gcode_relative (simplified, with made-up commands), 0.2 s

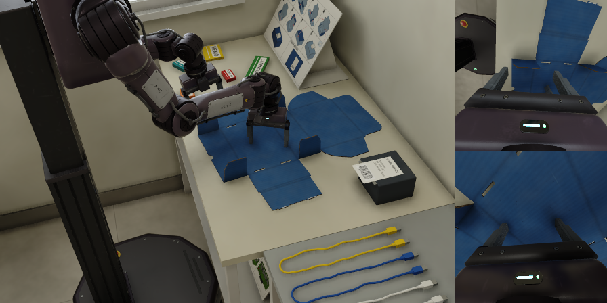R 487 -16 15, -1 -1 -100, -83 56 0, 100. L 342 130 113, 15 0 -99, 99 5 15, 96. Base. Camera -4 -1249 1099, 21 74 -64, 94 -34 -8

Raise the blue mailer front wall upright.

T1 G91 G1 X-1.0 Y-0.1 Z-1.5 A0.0 B0.0 C0.0 S99.9
T2 G91 G1 X-2.1 Y-1.2 Z0.0 A0.3 B-0.2 C-0.9 S95.7
